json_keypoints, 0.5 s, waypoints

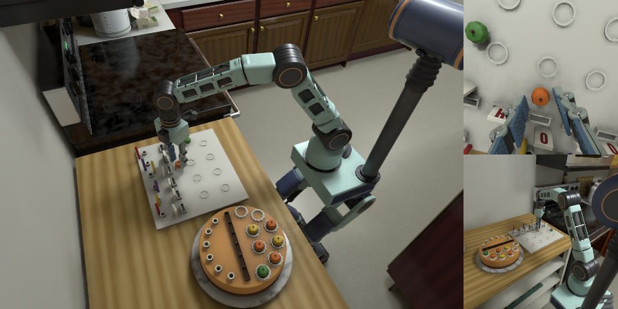R 562 -147 930, 1 0 -100, -50 86 0, 39. Base. Camera 672 581 1759, -27 -61 -75, -92 39 1
{"arm": {"points": [561.0, -147.4, 1049.8, 576.6, -172.7, 929.8, 546.7, -121.3, 929.8]}, "base": [0.0, 0.0, 0.000]}

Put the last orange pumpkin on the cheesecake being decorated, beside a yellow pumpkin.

{"arm": {"points": [560.8, -148.0, 1041.8, 572.8, -165.6, 921.7, 550.6, -128.3, 921.9]}, "base": [-0.1, -0.1, 0.000]}
